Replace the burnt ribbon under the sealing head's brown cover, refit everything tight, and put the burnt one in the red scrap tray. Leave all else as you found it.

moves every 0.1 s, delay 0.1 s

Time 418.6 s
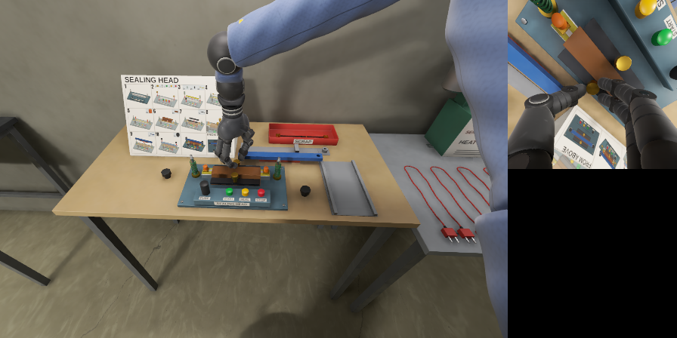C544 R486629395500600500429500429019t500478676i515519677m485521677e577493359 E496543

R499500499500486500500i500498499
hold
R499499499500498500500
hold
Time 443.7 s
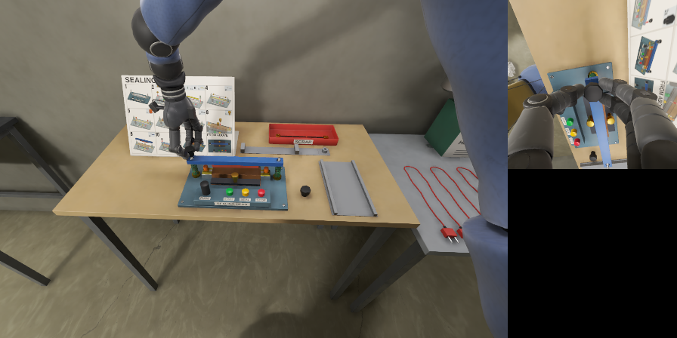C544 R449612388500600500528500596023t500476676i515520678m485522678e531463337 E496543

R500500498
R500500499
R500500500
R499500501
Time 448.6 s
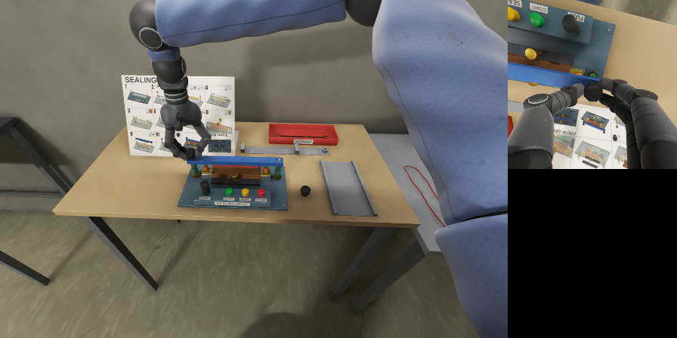C544 R451614387500600499400500501023t500476676i515520677m485522678e555508367 E496543

R499498500500548500500e500506502
R499498500500545500500e498497499
R499499500501539500500e496484494
R499499499501533500500e494474490
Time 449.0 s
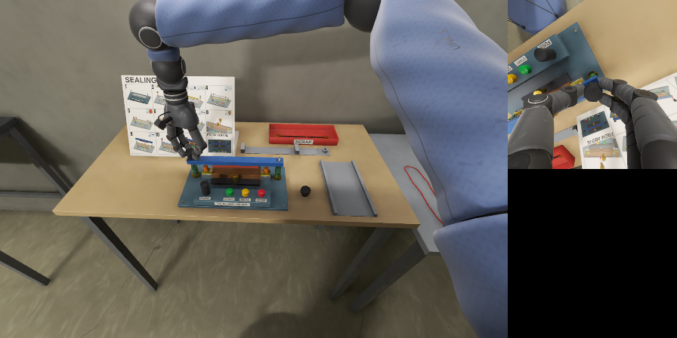C544 R450614387500600499422500563023t500476676i515520677m485522677e555510368 E496543

R499498499500524500500e493474490
R500499499500515500500e495481492
R500499499500507500500
hold
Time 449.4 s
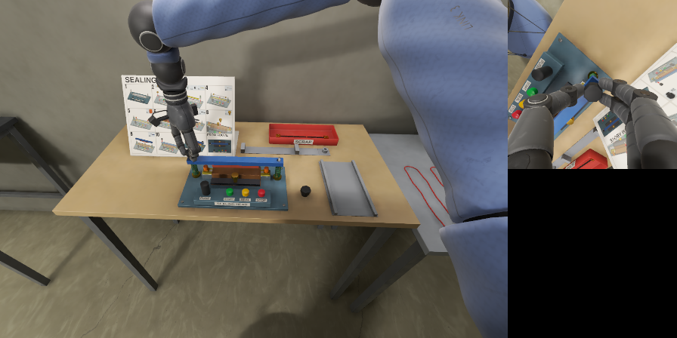C544 R450614387500600500445500583023t500476676i515520677m485522677e553500364 E496543

hold
R500499499500498500500t500509497i500493498m500492498
R500499499500495500500t500503499i500498499m500498499
R500499500500487500500t500499500i500501500m500501500
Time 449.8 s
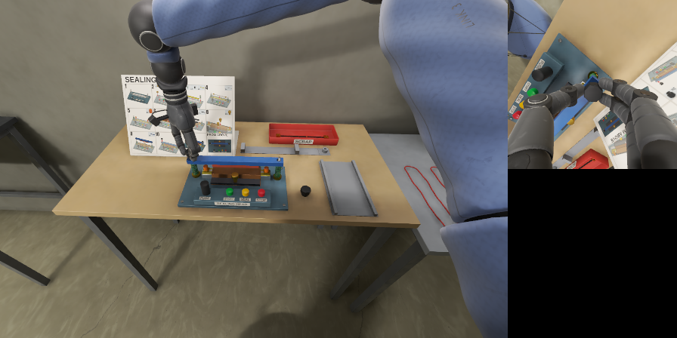C544 R450614387500600500444500583023t500476676i515520678m485522678e553499364 E496543

R500499500500478500500t500498500i500502500m500502500e497493497
R500499500501465500500t500497500i500503500m500503500
R501499500501455500500e495485493
R500499501500450500500m500501500
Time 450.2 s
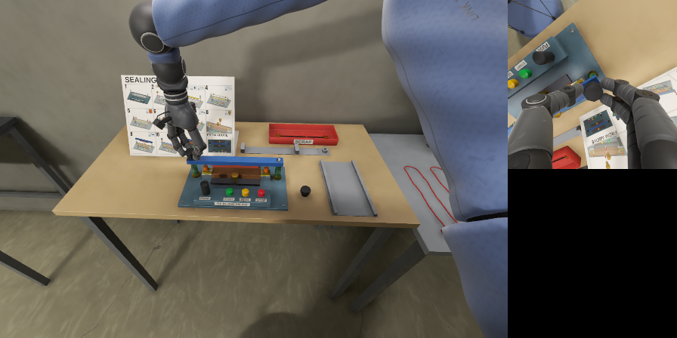C544 R450614387500600500417500555029t500473676i515523678m485525678e552496362 E496543

R499498501500450500500e492484492
R499499500500449500500
R499498500500448500500t500501500e491483490
R499499500500447500500
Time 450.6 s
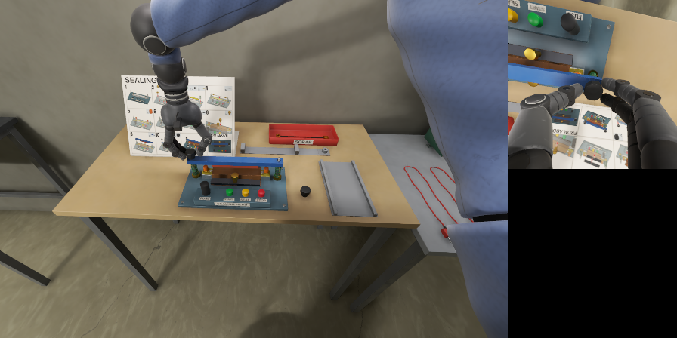C544 R451614388500600500401500485031t500472676i515525678m485526678e550489359 E496543

R499499501501447500500e489482488
R499499500500447500500i500499500
R498499499500447500500i500498499e487483488
R498499500500447500500i500497499
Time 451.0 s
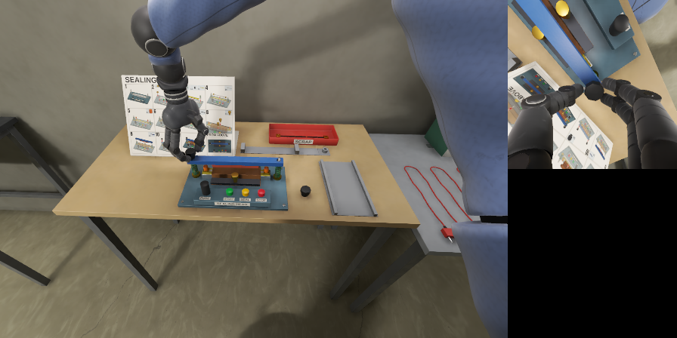C544 R450614389500600500440500420030t500473676i515526678m485526678e545481353 E496543

R498499500500447500500e485484487
R497499499500448501500i500497499
R498499499500448501500i500496499e485484485
R498499499500447501500
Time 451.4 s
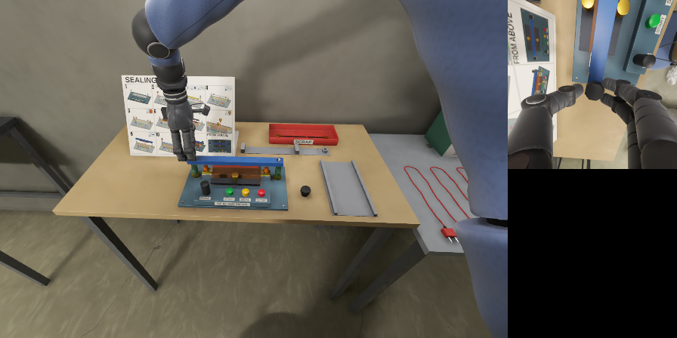C544 R450614389500600499512499401031t500473676i515526678m485526678e540474348 E496543

R498498498501447500500i500495499
R498499498501447500500e481485484
R497499498500447500500i500495499
R498499498500447501500e481487483
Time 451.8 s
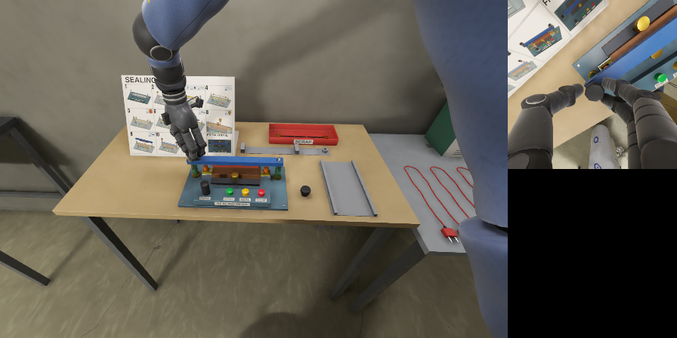C544 R449614389500600500578500438030t500473676i515525678m485526678e532466340 E496543

R498499497500447501500
R499499497500448501500
R499499497500447500500i500495499
R500499498500447500500i500494498e477491482
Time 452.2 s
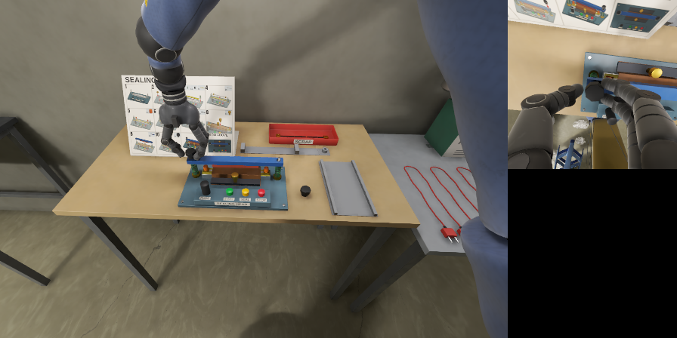C544 R449614388500600500600500510030t500473676i515525678m485526678e524460332 E496543

R499499497500447500500
R499499497500449501500
R500499498500451501500e490498493
R501499498500456501500e502503504
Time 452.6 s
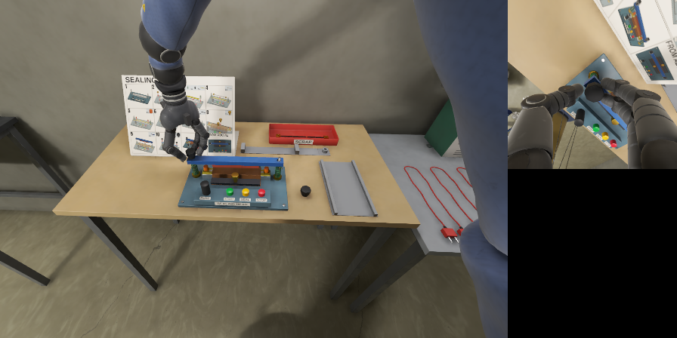C544 R450614387500600500565500576030t500473676i515524677m485526678e516456324 E496543

R501499498500463500500e513507514
R501499498500472500500e517509518
R500499498500481500500i500496499e515509516
R500499498500490500500
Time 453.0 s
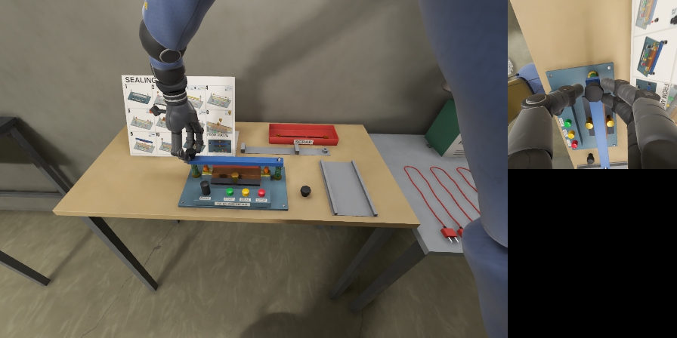C544 R450614387500600500522500598029t500473676i515523677m485526678e519457326 E496543

Ri500497499
R499499498e501505506
hold
hold
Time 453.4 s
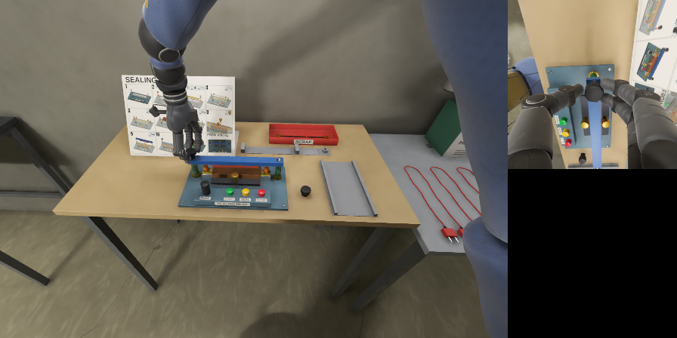C544 R450614387500600500516500599029t500473676i515523677m485526678e521457328 E496543

Ri500499500
R499499498500501500500t500504500i500502501m500496500e503505506
R499499498500502500500e506507509
R499499499500504500500t500504500i500502501m500501500e508508512
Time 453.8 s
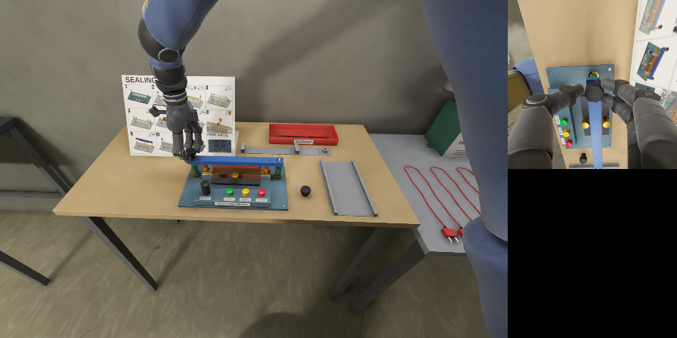C544 R450614387500600500517500599028t500475676i515524678m485525678e522458329 E496543

R500499499500508500500t500501500e511510514
R499499499500516500500t500504499i500497499m500496499e515514518
R499499499500526500500t500508497i500493498m500491498
R498499500500539500500t500509497i500492498
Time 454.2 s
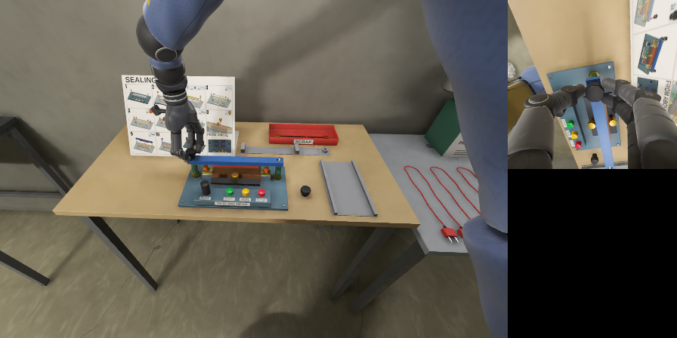C544 R450614387500600500534500594026t500477676i515525678m485526678e528461334 E496543

R497499500500549499500i500494498
R498498500500554499500t500509497i500493498m500492498
R498499500500555499500t500510496m500491497
R498499501500555500500t500511496i500492498
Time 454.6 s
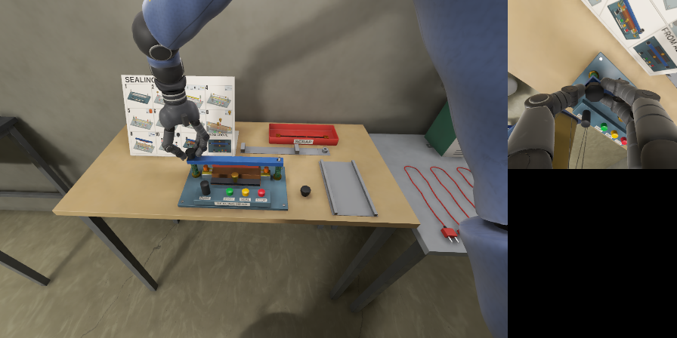C544 R449614388500600500587500549024t500477676i515523678m485524678e534467342 E496543

R498498500500555500500e513520518
R499498500500554500500
R498499500500553499500
R499498500500553499500
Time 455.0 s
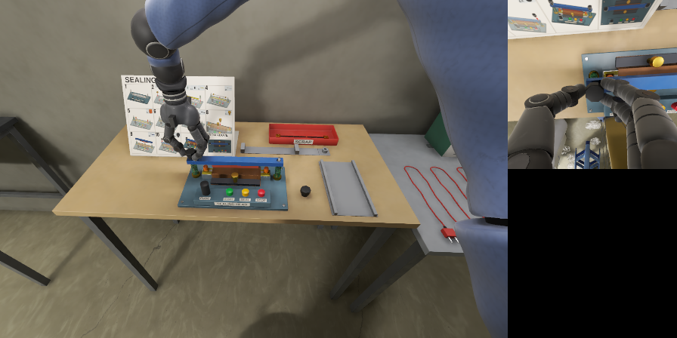C544 R449614388500600500596500473024t500478676i515523678m485524678e541475349 E496543

R499498500500553500500e509520514
R499498500501553500500
R499498500500553500500
R499498500500553500500
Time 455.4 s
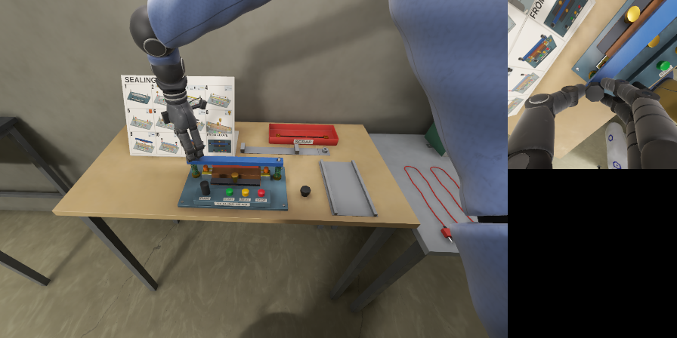C544 R450614389500600500550500413024t500478676i515524678m485524678e546483355 E496543

R499498499500553500500e506520511
R499498499500553499500
R499498499500552499500
R499498499500552500500e506519510
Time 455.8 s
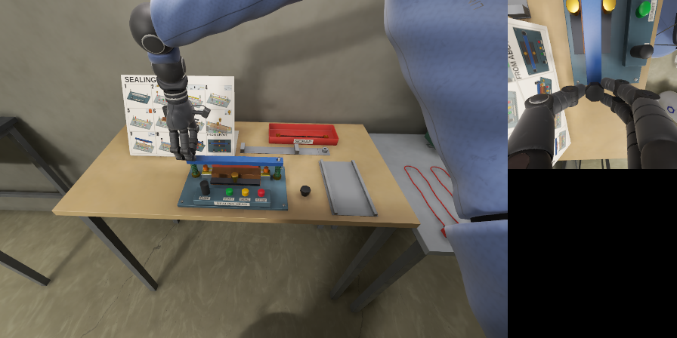C544 R450614389500600500475500403024t500478676i515524678m485524678e550491360 E496543

R499498499500551500500
R498498499500551500500
R498498499501550500500e504517508
R498498498501550500500
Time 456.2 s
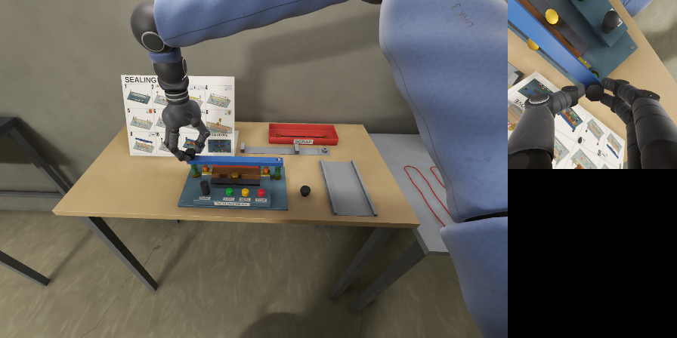C544 R451614388500600499416500446023t500478676i515524678m485524678e553499364 E496543

R498498498500550500500
R497498499500551500500e502516506
R497498499500551500500
R497498499500550500500e500514505
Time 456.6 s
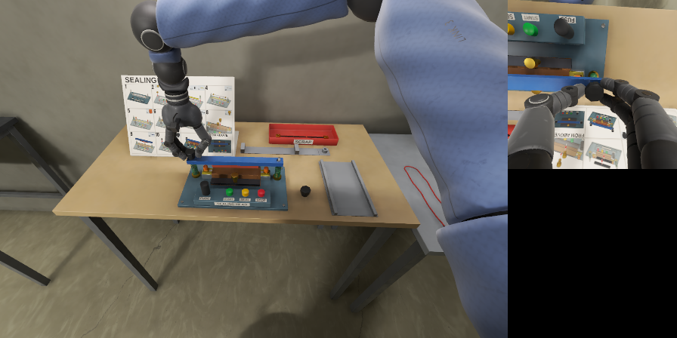C544 R451614388500600500401500516023t500477676i515523678m485523677e555506366 E496543

R497498499500545500500e498500500
R498498499500537500500e494479492
R498498499500527500500e492470488
R498498499501518500500e493476490
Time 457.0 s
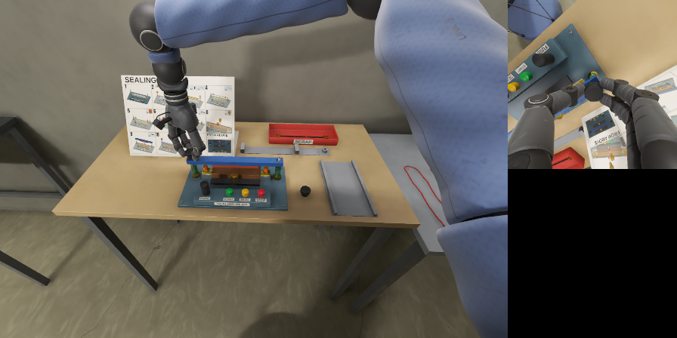C544 R451615387500600499428500569023t500477676i515522678m485523677e554505366 E496543

R498498499501510500500e496486494
hold
hold
R499498500500497500500t500511496m500494498
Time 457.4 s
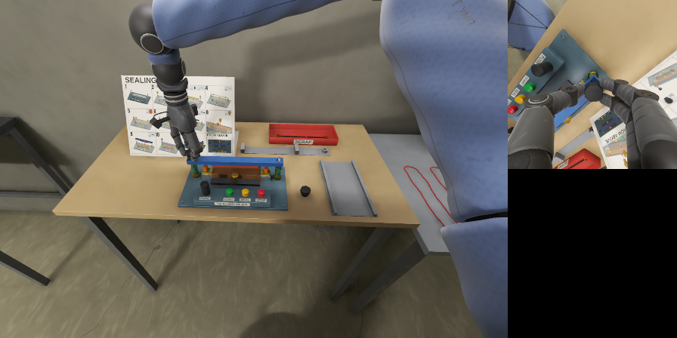C544 R451615387500600500437500578023t500477676i515522678m485523677e552498363 E496543

R499498500500494500500t500505498i500497499m500497499
R499498500500487500500t500499500i500501500m500501500
R499498500500478500500t500498500i500502500m500502500
R499498500500465500500t500498500i500503500m500503500e496488494
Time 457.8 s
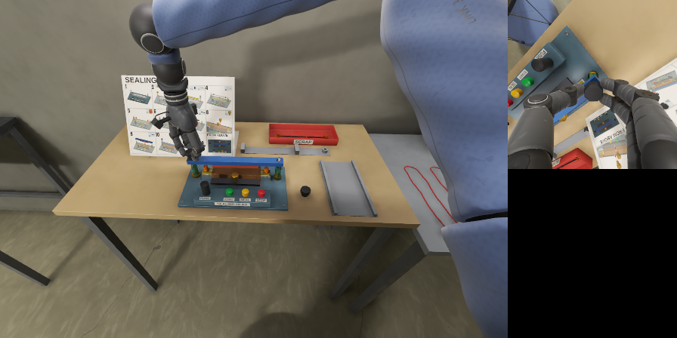C544 R451614387500600500428500569026t500475676i515523678m485523677e552498363 E496543

R499499500500454500500t500498500m500503500
R500499500500449500500m500501500e493483491
R499499500500448500500
R499498501501448501500i500501500e492483490
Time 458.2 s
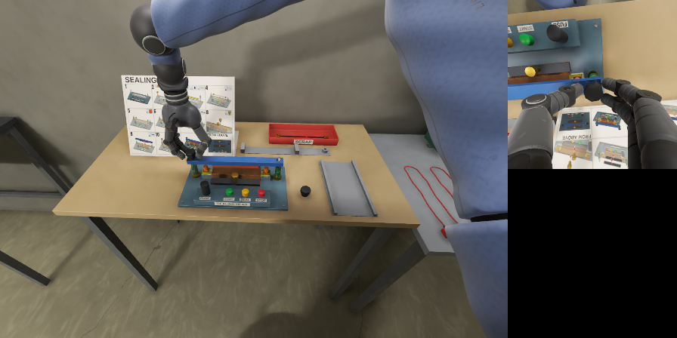C544 R451614388500600500401500511031t500473677i515526678m485526677e550491360 E496543

R499499500500448500500t500499500m500501500
R499499500500448500500i500501500e489483489
R498499500500448500500
R498499499500448500500e488483488
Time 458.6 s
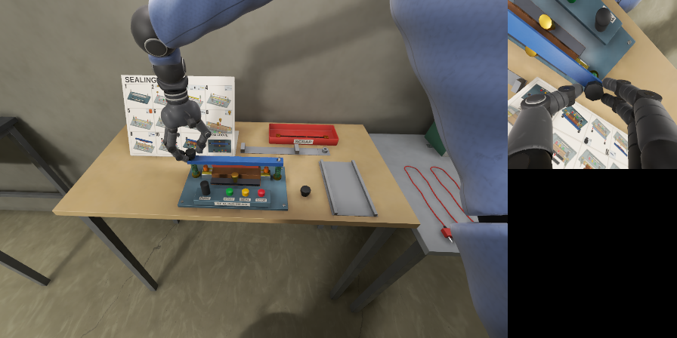C544 R450614388500600500421500439032t500472677i515527678m485527678e546483355 E496543

R498499499500448500500
R498499499500448501500e487484487
R498499499500448501500
R498499499500448500500m500500501
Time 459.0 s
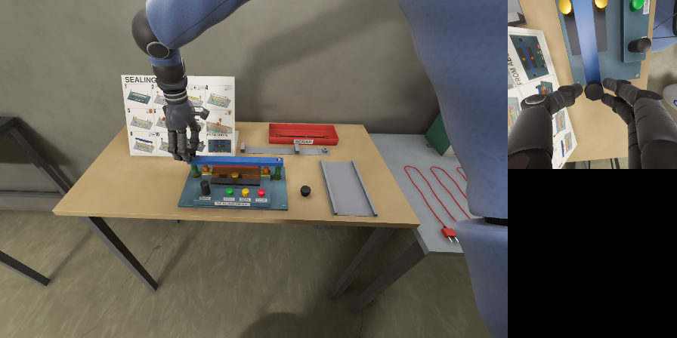C544 R450614389500600500485500401033t500472677i515527678m485527678e541476349 E496543

R498499499501448500500e483485486
R498499498500448501500
R498498498500449501500e483485484
R498499498500449500500
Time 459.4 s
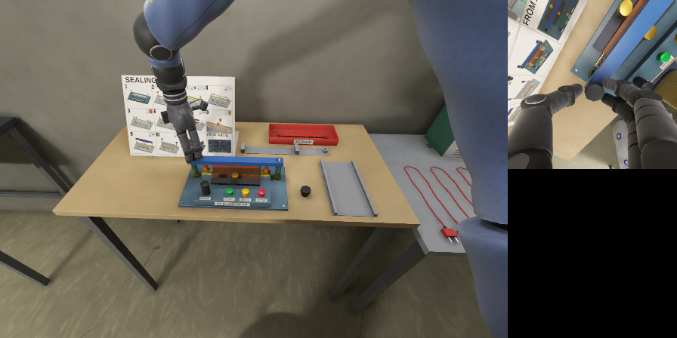C544 R450614388500600499557500418033t500472677i515527678m485527678e535469343 E496543

R499499497500448500500
R499499497500448501500
R500499498500448501500e481488483
R500499498500448500500
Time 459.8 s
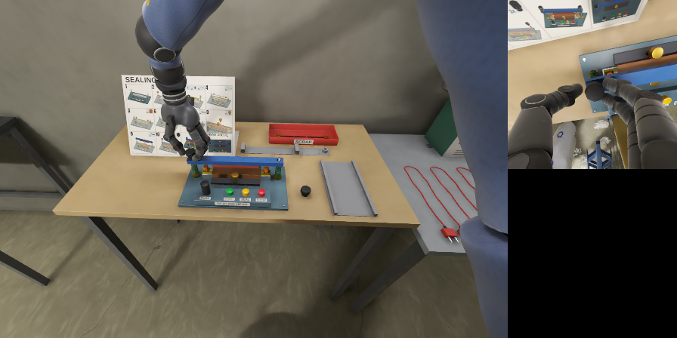C544 R449614388500600500598500479033t500472677i515527678m485527678e528462335 E496543

R499498497500448500500
R499499497500448501500
R500499498500448501500e479493483
R501499499500449501500e484496488
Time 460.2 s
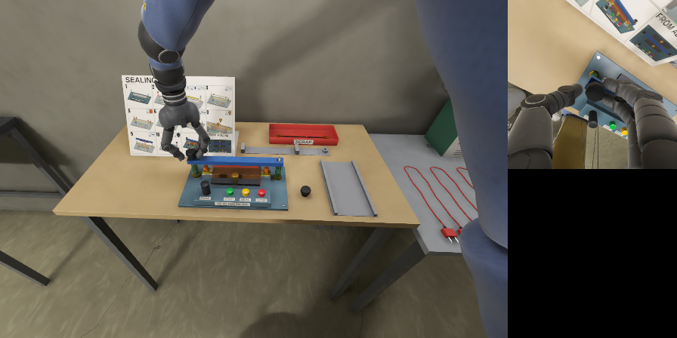C544 R449614387500600500585500553033t500472677i515527678m485527678e519457327 E496543

R501498498500452500500e494500496
R501499498500458500500e507504508
R501499499500465500500e516507516
R501499500500475500500e517508517
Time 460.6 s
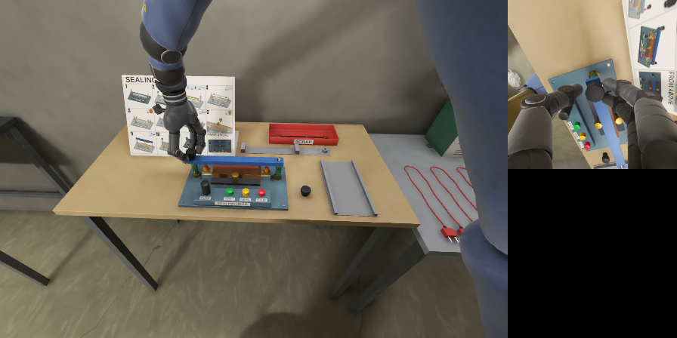C544 R450614387500600500535500594033t500472677i515527678m485527679e516456324 E496543

R500499499500484500500e513508514
R499499498500492500500
R499499498500497500500
hold
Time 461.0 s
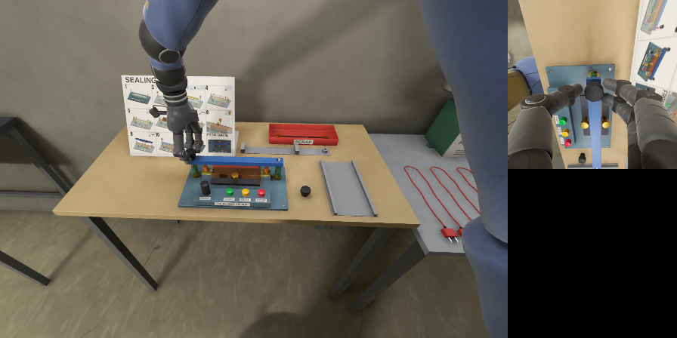C544 R450614387500600500515500599033t500472677i515527678m485527679e521458329 E496543

hold
R499499499500501500500t500503500i500497500m500496500e504505507
R499499499500503500500t500505500i500495500m500494500e508507510
R499499499500505500500t500505500i500495500m500498500e509508511
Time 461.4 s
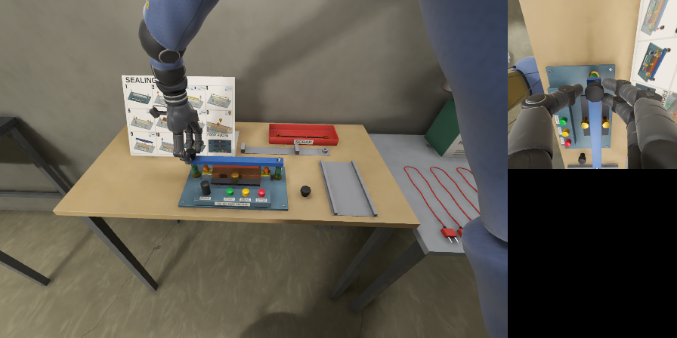C544 R450614387500600500515500599030t500473677i515526678m485526679e522458330 E496543

R499499499500508500500t500505500i500495500e511510513
R499499498500515500500t500502499i500498499m500496498e515513518
R499499499500525499500t500506497i500495498m500491497
R498499500500539499500t500510496i500491497m500487496
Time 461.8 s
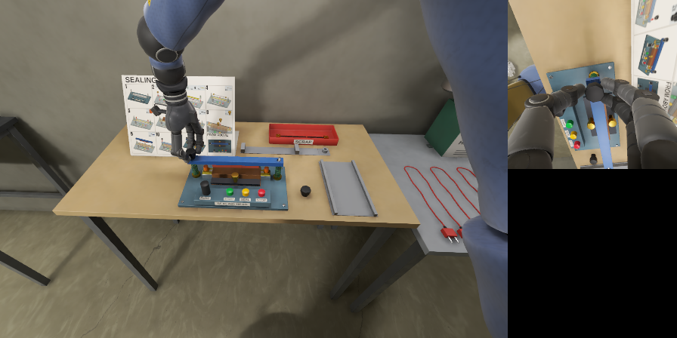C544 R450614387500600500532500595026t500476677i515524678m485525679e528461334 E496543

R498499499501550499500t500512496i500490497
R498498500501554500500
R498498500500555500500
R498498500500556500500
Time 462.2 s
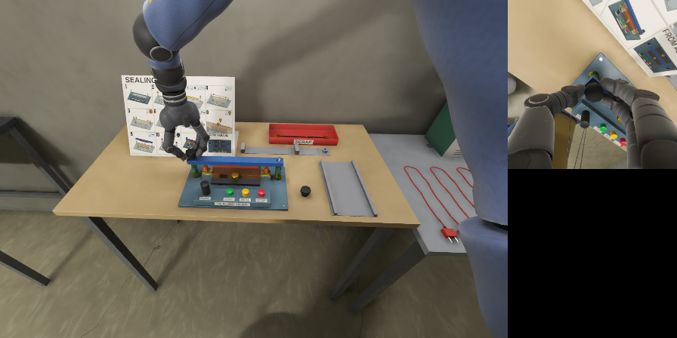C544 R449615388500600500586500551024t500477676i515523678m485524678e534467342 E496543

R498498500500556499500e512521518
R498498500500555499500
R498498500500553500500
R499498500500553500500e511520515
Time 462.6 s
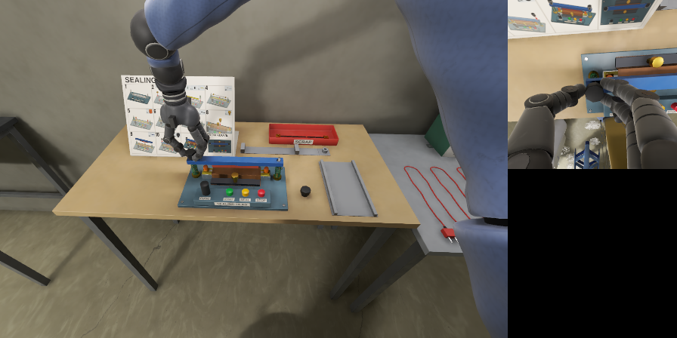C544 R449615388500600500596500473024t500477676i515523678m485524678e541476349 E496543

R499498500500553500500
R499498500500553499500
R499498500500553499500
R499498500500553500500e507520512
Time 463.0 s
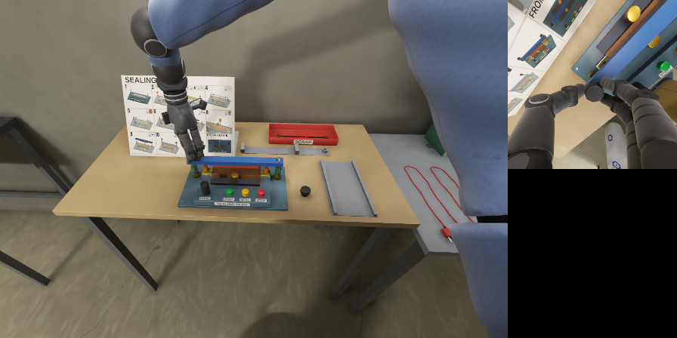C544 R450615389500600500550500413024t500477676i515523678m485524678e546484355 E496543

R499498499500552500500
R499498499500552500500
R499498499500552500500
R499498499500551499500e504518509
